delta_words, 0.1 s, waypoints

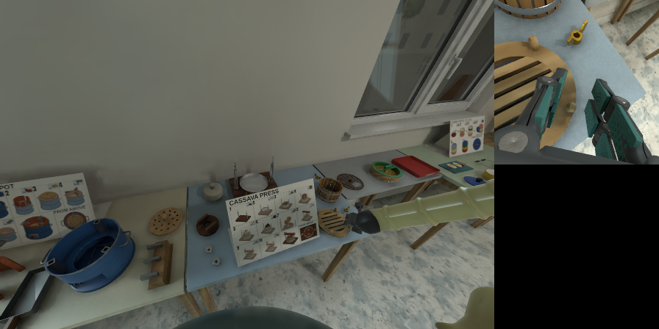R 529 729 491, 30 80 53, 87 0 -50, 36. Base. Camera 779, 0 60 80, 100 0 0

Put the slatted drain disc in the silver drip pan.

R right 1 down 1 tipaway 0 close 36 B500500500
